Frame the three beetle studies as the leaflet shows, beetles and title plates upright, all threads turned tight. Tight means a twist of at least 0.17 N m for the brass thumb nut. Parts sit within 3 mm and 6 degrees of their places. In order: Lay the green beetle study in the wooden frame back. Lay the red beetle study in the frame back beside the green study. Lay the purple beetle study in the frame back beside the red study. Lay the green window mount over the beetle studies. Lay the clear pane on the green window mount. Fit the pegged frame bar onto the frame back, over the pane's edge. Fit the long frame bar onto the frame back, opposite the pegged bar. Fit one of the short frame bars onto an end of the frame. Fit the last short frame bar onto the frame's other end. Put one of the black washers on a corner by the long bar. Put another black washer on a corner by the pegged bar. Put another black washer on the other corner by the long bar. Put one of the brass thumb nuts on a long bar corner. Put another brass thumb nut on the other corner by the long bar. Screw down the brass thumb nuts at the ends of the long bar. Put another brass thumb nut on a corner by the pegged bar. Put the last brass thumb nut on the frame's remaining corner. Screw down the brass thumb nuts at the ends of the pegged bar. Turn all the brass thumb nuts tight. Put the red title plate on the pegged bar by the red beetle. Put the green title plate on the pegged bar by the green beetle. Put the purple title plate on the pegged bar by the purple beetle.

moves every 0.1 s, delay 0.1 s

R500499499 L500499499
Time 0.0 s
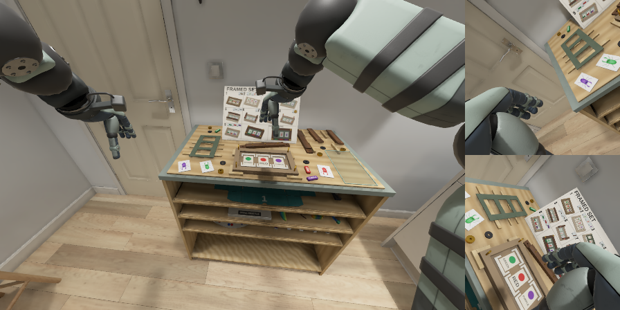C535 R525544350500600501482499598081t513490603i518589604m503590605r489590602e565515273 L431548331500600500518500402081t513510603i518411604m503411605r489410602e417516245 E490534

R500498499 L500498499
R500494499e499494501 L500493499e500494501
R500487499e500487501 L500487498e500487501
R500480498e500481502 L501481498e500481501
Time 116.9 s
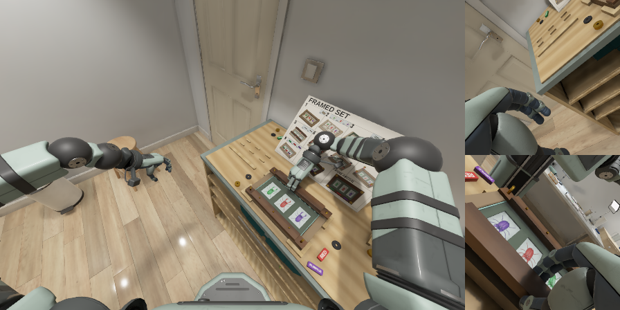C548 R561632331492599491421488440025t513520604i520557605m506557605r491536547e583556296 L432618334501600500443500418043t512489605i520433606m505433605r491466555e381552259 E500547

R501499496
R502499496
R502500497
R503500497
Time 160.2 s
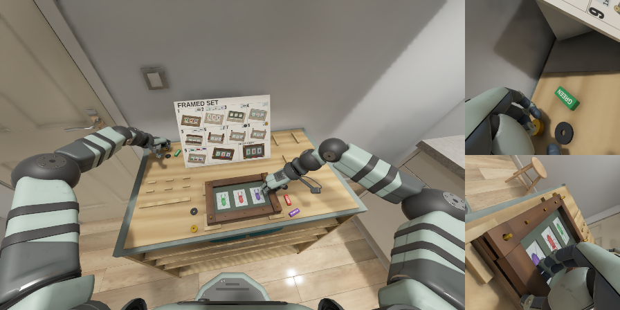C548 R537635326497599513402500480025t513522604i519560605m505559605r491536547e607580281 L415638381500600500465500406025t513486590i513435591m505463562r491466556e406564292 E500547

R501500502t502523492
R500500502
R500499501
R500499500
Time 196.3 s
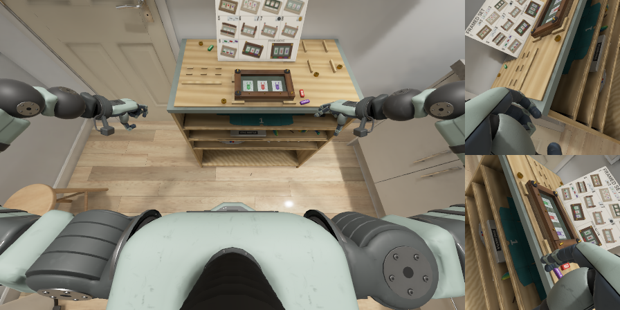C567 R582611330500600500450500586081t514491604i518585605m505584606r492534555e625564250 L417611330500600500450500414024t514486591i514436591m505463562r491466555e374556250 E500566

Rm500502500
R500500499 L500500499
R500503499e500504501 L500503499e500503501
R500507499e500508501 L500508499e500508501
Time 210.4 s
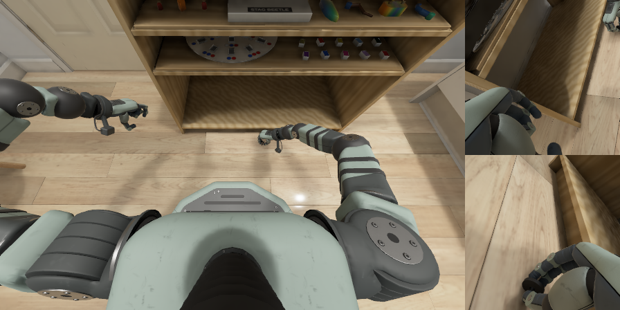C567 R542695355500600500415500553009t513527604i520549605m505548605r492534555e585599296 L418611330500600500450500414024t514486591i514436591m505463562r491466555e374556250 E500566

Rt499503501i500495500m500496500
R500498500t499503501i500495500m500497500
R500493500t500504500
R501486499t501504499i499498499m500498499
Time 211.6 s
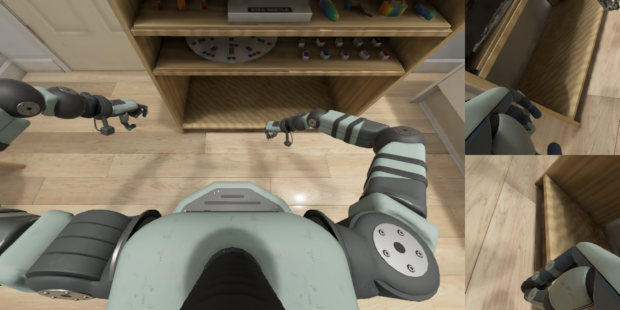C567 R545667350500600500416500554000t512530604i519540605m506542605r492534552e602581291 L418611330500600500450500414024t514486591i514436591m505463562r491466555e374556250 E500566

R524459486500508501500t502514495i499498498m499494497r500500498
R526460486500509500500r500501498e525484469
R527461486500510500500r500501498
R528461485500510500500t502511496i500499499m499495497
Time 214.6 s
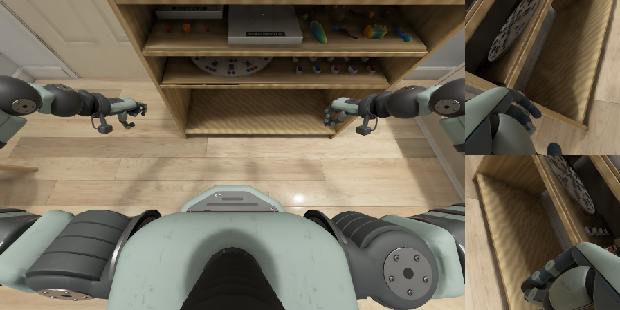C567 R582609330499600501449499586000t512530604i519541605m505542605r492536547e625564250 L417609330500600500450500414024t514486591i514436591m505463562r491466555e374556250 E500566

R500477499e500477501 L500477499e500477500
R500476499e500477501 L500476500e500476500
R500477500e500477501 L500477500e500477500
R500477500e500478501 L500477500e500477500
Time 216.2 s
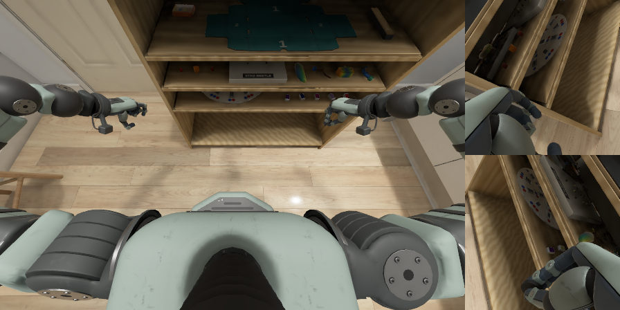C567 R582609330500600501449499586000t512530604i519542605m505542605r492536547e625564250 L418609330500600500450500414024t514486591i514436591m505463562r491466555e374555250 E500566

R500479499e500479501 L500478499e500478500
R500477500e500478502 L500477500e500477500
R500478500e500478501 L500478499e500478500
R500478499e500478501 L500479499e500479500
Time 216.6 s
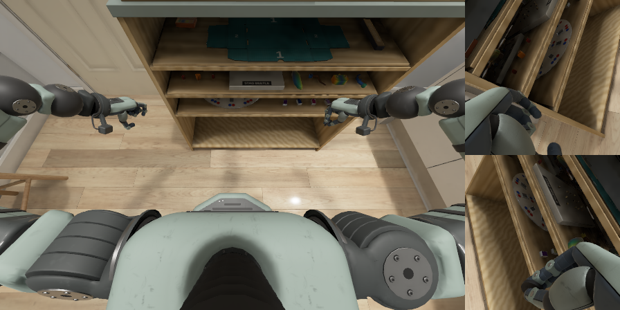C567 R582609330500600501449499586000t512530604i519542605m505542605r492536547e625564250 L418609330500600500450500414024t514486591i514436591m505463562r491466555e374555250 E500566

R500479499e500479501 L500479499e500479500
R500479499e500479501 L500479500e500479501
R500480500e500479501 L500480500e500478501
R500483499e500479500 L499484499e500479500
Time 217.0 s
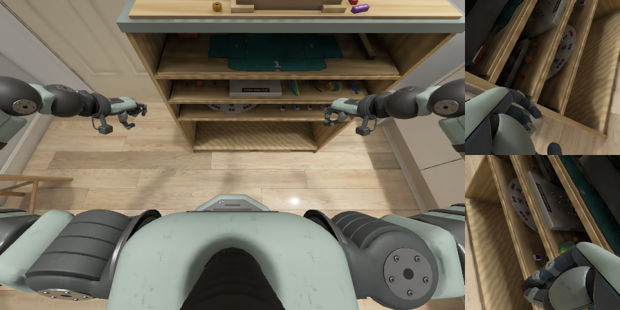C567 R582609330500600501449499586000t512530604i519542605m505542605r492536547e625564250 L418610330500600500450500414024t514486591i514436591m505463562r491466555e374556250 E500566

R500488499e500484500 L500488499e500484500
R500492499e500490501 L500492499e500491500
L500496499
hold
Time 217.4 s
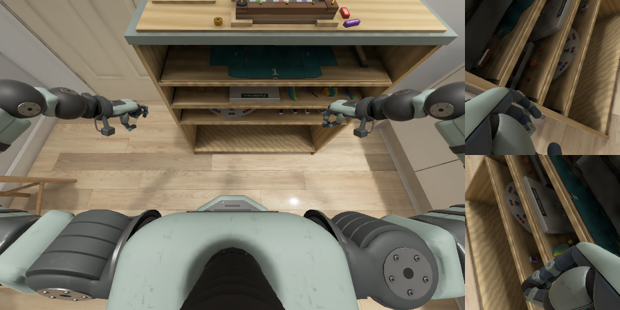C567 R582611330500600501449499586000t512530604i519542605m505542605r492536547e625564250 L417612330500600500450500414024t514486591i514436591m505463562r491466555e374556250 E500566

hold
hold
hold
R500498499 L500498500
R500495500e500496502 L500495500e500495501
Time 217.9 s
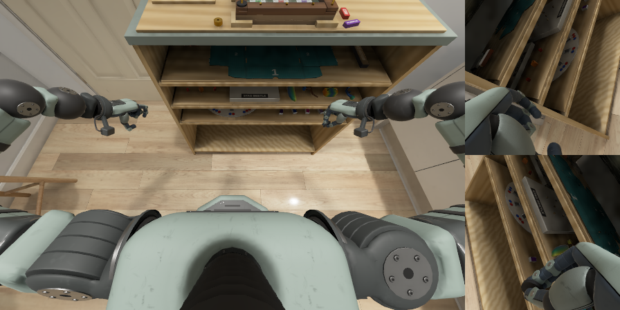C567 R582611330500600501449499586000t512530604i519542605m505542605r492536547e625564250 L417611330500600500450500414024t514486591i514436591m505463562r491466555e374556250 E500566

R500491500e500492502 L500492499e500492500
R499488499e500488501 L500488499e500488500
R500484499e500484501 L500484499e500484500
R500480499i500499499e500480501 L500479499e500479500
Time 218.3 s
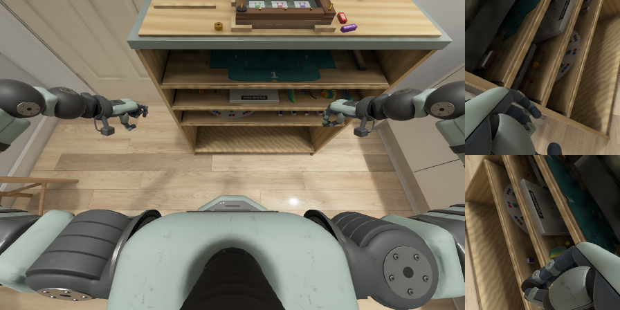C567 R582611330500600501449499586000t512530604i519542606m505542605r492536547e625565250 L417611330500600500450500414024t514486591i514436591m505463562r491466555e374557250 E500566

R500476499e500477501 L500476499e500476500
R500474499e500476502 L500474499e500475501
R500470499e500475502 L500471499e501474501
R500472499e500475502 L500472499e501475501
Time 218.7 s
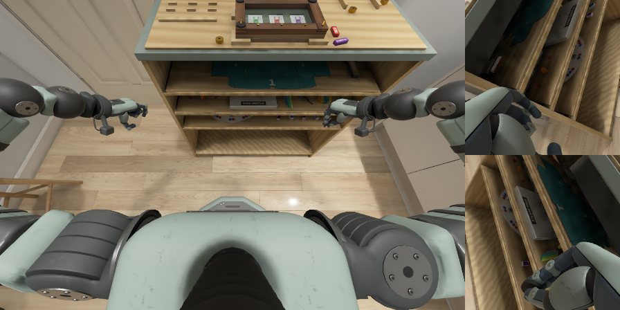C567 R582610330500600501449499586000t512530604i519542605m505542605r492536547e625565250 L417611330500600500450500414024t514486591i514436591m505463562r491466555e374557250 E500566

R500474500e500476502 L500474499e500475500
R500477500e500477502 L500477499e500476500
R500477499e500477501 L500477500e500476501
R500477499e500476501 L500477500e500476501
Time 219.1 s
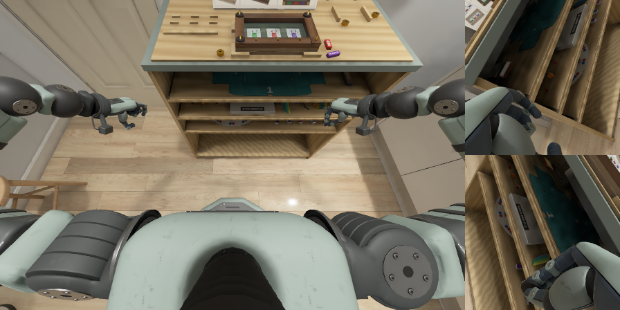C567 R582610330499600501449499586000t512530604i519542605m505542605r492536547e625565250 L418610330500600500450500414024t514486591i514436591m505463562r491466555e374557250 E500566

R500476499e500476501 L500477499e500476500
R500476499e500476501 L500476499e500476500
R500476499e500476501 L500476499e500476500
R500476499e500476501 L500476499e500476500
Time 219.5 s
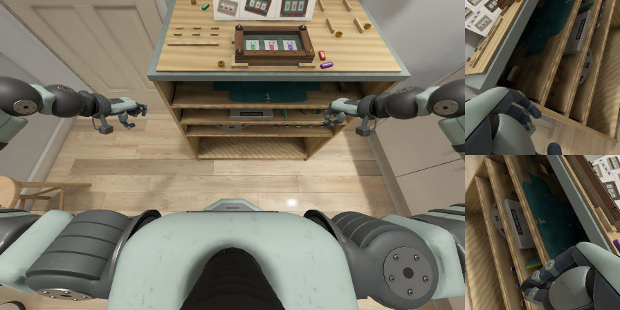C567 R582610330500600501449499586000t512530604i519542605m505542605r492536547e625564250 L418610330500600500450500414024t514486591i514436591m505463562r491466555e374556250 E500566

R500476499e500477502 L500475499e500476500
R500477499e500477502 L500477499e500477500
R500477499e500477502 L500477499e500476500
R500476500e500477501 L500477499e500476500
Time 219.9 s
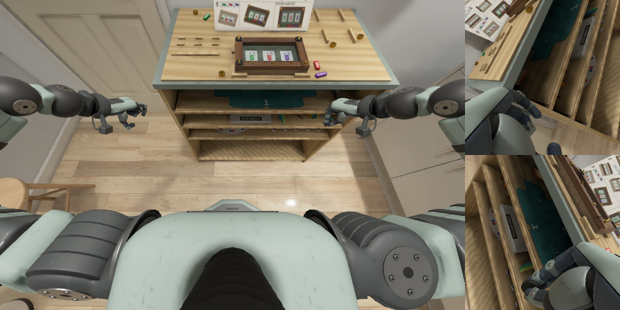C567 R582610330500600501449499586000t512530604i519542605m505542605r492536547e625564250 L417610330500600500450500414024t514486591i514436591m505463562r491466555e374556250 E500566

R500477499e500477501 L500476499e500476500
R500477499e500477501 L500477499e500477500
R500477499e500478501 L500477499e500477500
R500478499e500479502 L500478499e500478500
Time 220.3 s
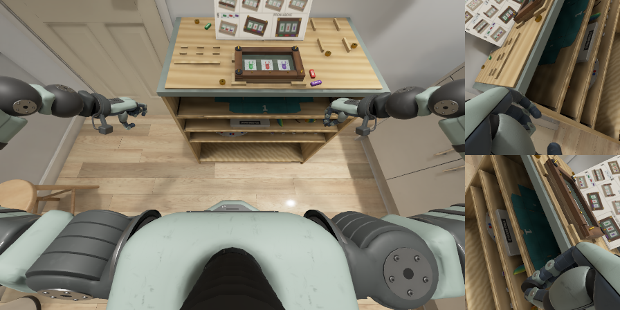C567 R582609330500600501449499586000t512530604i519542605m505542605r492536547e625565250 L417610330500600500450500414024t514486591i514436591m505463562r491466555e374557250 E500566

R500478499e500478502 L500478499e500478501
R500478499e500477501 L500478499e500477501
R500476499e500476501 L500477499e500476500
R500476499e500477501 L500477499e500476500
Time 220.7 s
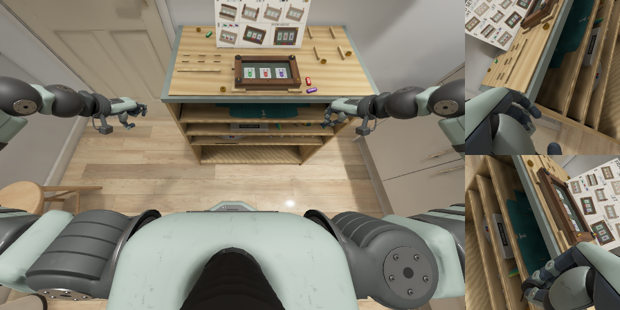C567 R582610330500600501449499586000t512530604i519542605m505542605r492536547e625565250 L418610330500600500450500414024t514486591i514436591m505463562r491466555e374557250 E500566

R500477499e500478501 L500477499e500477500
R500479499e500479502 L500478499e500478501
R500480499e500478501 L499479499e500478501
R500482499e500477501 L499482499e500478500
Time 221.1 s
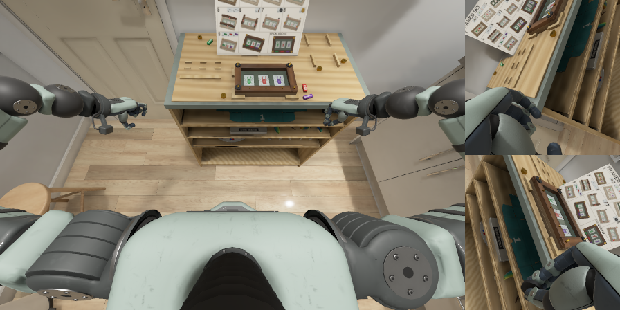C567 R582609330499600501449499586000t512530604i519542605m505542605r492536547e625564250 L418610330500600500450500414024t514486591i514436591m505463562r491466555e374556250 E500566

R500485499e500482501 L500486499e500482500
R500490499t500510496i500500499e500489501 L500490499e500488501
R500494499e500494501 L500494499e501493501
hold
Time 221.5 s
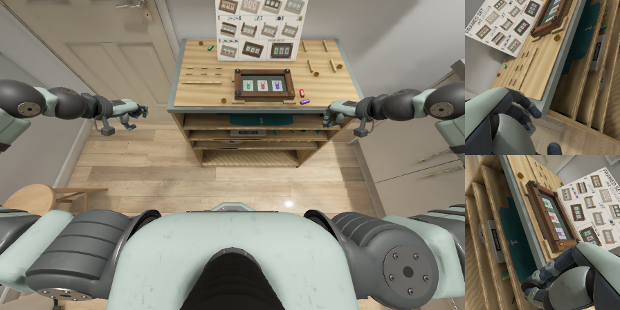C567 R582611330500600501449499586000t512530604i519542605m505542605r492536547e625564250 L417612330500600500450500414024t514486591i514436591m505463562r491466555e374556250 E500566

hold
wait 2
E500493
E500472
E500445
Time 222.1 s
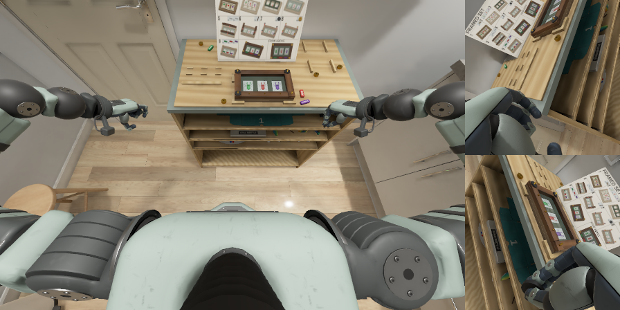C566 R582611330500600501449499586000t512530604i519541605m505542605r492536547e625564249 L417611330500600500450500414024t514486591i514436591m505463562r491466555e374556250 E500566

E500427
E500431
hold
hold
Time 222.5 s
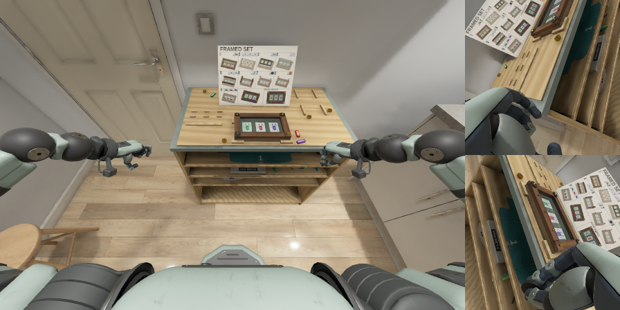C552 R582616325500600501449499586000t512530604i519541605m505542605r492536547e625569245 L418616325500600500450500414024t514486591i514436591m505463562r491466555e374561246 E500552

hold
hold
hold
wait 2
B501500500
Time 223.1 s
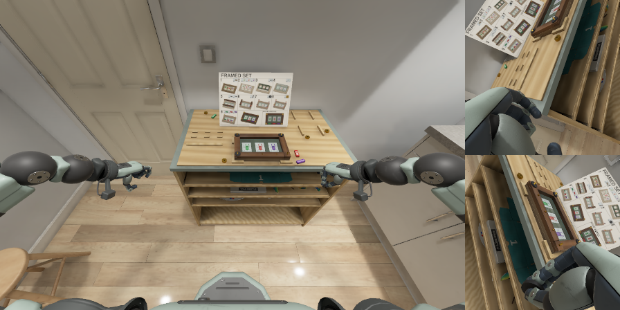C548 R582618324500600501449499586000t512530604i519541605m505542605r492536547e625571244 L418618324500600500449500414024t514486591i514436591m505463562r491466555e374563245 E500547

B506500498
B515499495
B524498491
B533498488
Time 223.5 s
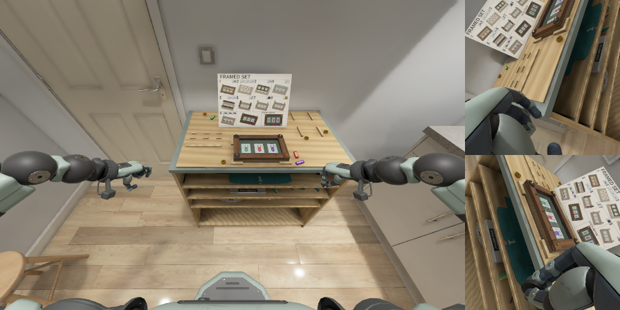C547 R582617325500600501449499586000t512530604i519541605m505542605r492536547e625571245 L418618325500600500449500414024t514486591i514436591m505463562r491466555e374563245 E500547

B541497486
B547497484
B552496482
B556496480
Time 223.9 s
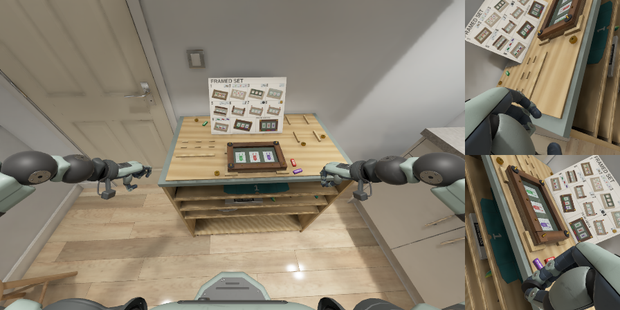C548 R582618324500600501449499586000t512530604i519542605m505542605r492536547e625571242 L418618325500600500449500414024t514486591i514436591m505463562r491466555e374562241 E500547

B559495479
L501499499 B559495478
B559496479
B557496480
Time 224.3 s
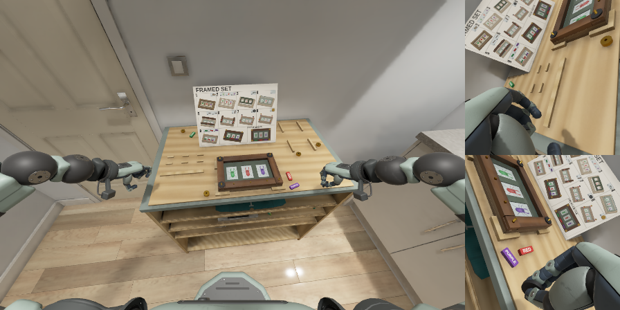C548 R582618324500600501449499586000t512530604i519542605m505542605r492536547e625571241 L418618324500600500449500414024t514486591i514436591m505463562r491466555e374562240 E500547

B553496481
B547496483
B541497486
B534498488
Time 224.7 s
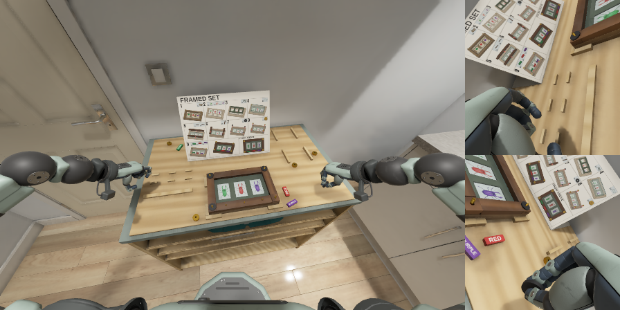C548 R582618323500600501449499586000t512530604i519542605m505542605r492536547e625571241 L418618324500600500449500414024t514486591i514436591m505463562r491466555e373563241 E500547

B525499491
B516499494
B507499497
hold
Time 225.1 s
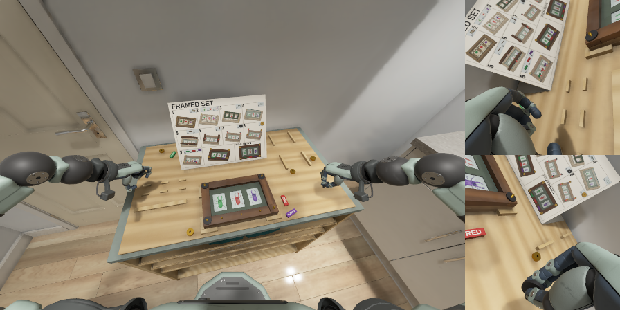C548 R582618323500600501449499586000t512531604i519542605m505542605r492536547e625571242 L418618323500600500449500414024t514486591i514436591m505463562r491466555e374563242 E500547

Rt501510497i500499499m500495497
hold
hold
Rt502512496i500500499m499494497
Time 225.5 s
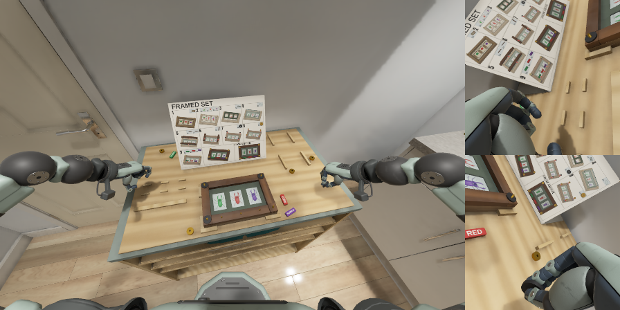C548 R582617324500600501449499586000t512530604i520541605m505542605r492536547e625571244 L418618324500600500449500414024t514486591i514436591m505463562r491466555e374563245 E500547

hold
hold
hold
R490505505493503498500m500495498
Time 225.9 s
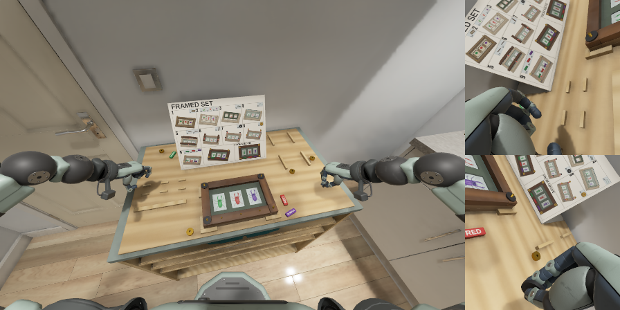C548 R582618324500600501449499586000t512530604i520541605m504542605r492536547e625571244 L418618324500600500449500414024t514486591i514436591m505463562r491466555e374563244 E500547

R480513513486505495500
R470519521480507493500i500500499m500495497
R465523524476509491500t501513495i500499499
R462524524475510489500t501514495i500499499m500494496e445476579
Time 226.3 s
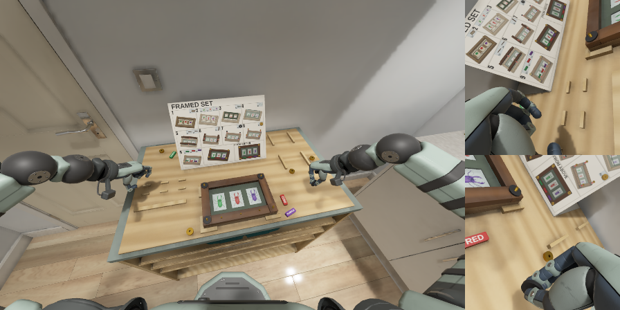C548 R575622329504598483455517588000t512530604i520541605m504542605r492536547e620566261 L418618325500600500450500414024t514486591i514436591m505463562r491466555e374563245 E500547

R463524522476509488500i500499499e430473573
R469522520479508489500i499499499e427479559
R475522516483506491500i499499499e432493545 L500499498
R485521509491503494500e454502527
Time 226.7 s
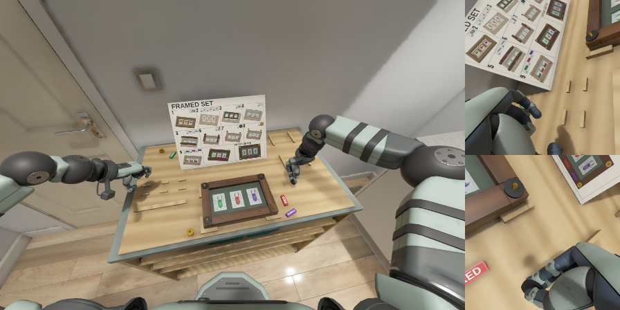C548 R560633338515583446475556579000t512531604i519541605m505542605r492536547e594556290 L418618324500600500450500414024t514486591i514436591m505463562r491466555e374563244 E500547

R494520503497501497500e478505512
R501516499e492505505
R502511498
hold
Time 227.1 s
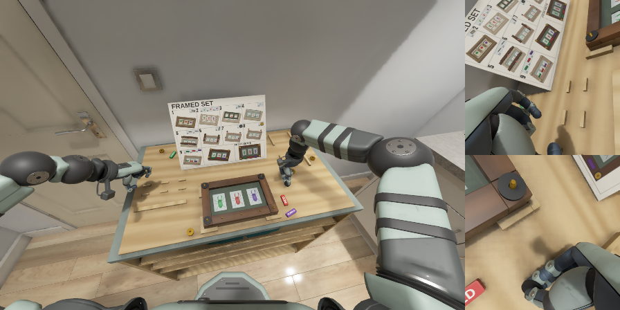C548 R557641339517579441479562576000t512531604i519541605m505542605r492536547e582557297 L418618324500600500449500414024t514486591i514436591m505463562r491466555e374563244 E500547

R500502499
hold
hold
hold
hold
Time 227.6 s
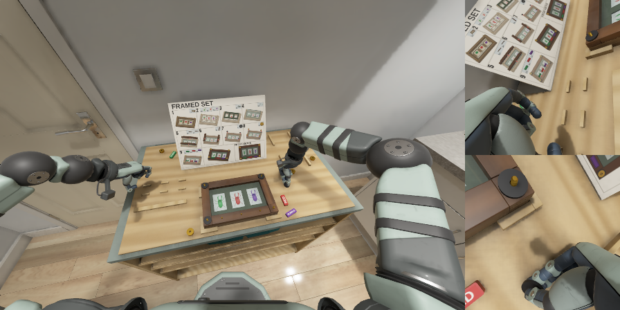C548 R557642339517579441478561576000t512531604i519541605m505542605r492536547e582558297 L418618324500600500449500414024t514486591i514436591m505463562r491466555e374563244 E500547

R501499498
hold
R501499498
hold
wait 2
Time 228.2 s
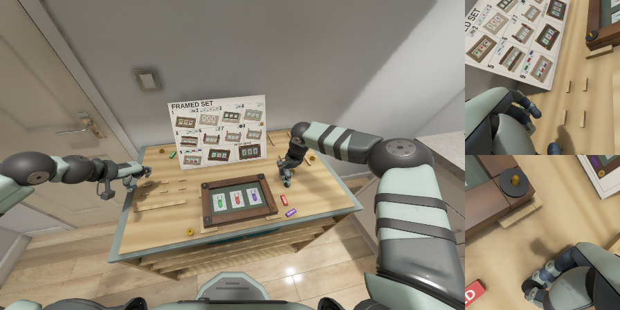C548 R557642339517579441478561576000t512531604i519541605m505542605r492536547e583558297 L418618324500600500449500414024t514486591i514436591m505463562r491466555e374563244 E500547

R501499500t501507498i500499500m500497499
R500498500t500499500i500501500m500499500
R500498501m500501500
R500498502
R500498502t500500499i500502501m500501500
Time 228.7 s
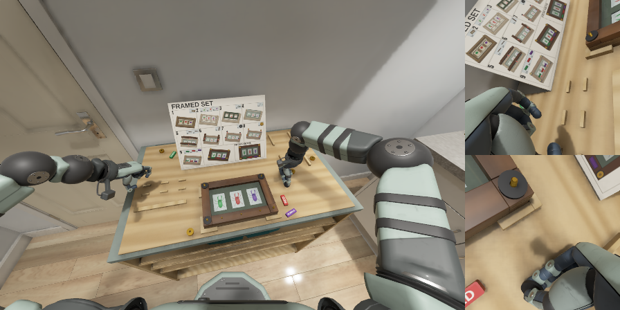C548 R557642339517579441478561576000t512529604i519542605m505543605r492536547e582558297 L418618324500600500449500414024t514486591i514436591m505463562r491466555e374563244 E500547

R500498503i500504501m500502500
R499499504t501496500i500509502m500505500
R499499504t501493500i500510499m500509500r500499504
R499499505i501514500
